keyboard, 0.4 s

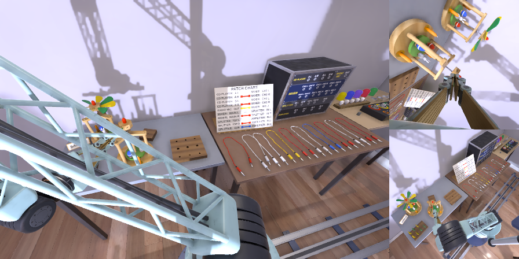R -381 470 500, 21 10 97, -47 -86 19, 1. Base. Camera 722, 0 64 77, 100 0 0

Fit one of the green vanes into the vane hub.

> d5 s1 q3 j1 x1
